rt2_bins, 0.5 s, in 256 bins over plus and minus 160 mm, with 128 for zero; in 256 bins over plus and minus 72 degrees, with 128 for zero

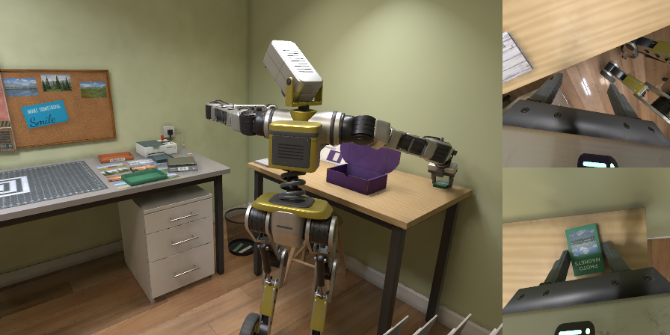R 540 -586 18, 43 -18 -88, -39 -92 0, 61. L 380 210 142, 0 -17 -98, -91 -42 7, 84. Base. Camera -1172 -281 531, 89 36 -29, 38 -93 1

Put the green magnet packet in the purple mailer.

0 127 129 158 128 128 128 137 128 128 128 128 128 128 60 128 128 128
